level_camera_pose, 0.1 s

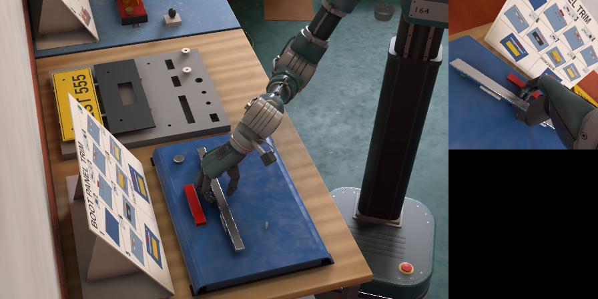R 1 1208 1145, 2 100 0, -96 2 -28, 31, tips 15 24 125, 24 70 126, 6 70 125, -10 41 61, -22 40 56. Base. Camera 1271, 1 68 73, 100 -1 0
R500802536502600500404502472031t500500500i500500500m500500500r500500500l500500500 B500500500

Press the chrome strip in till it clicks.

R500801536502600500404502472030t500500499i500499500m500499500r500500502l500500502
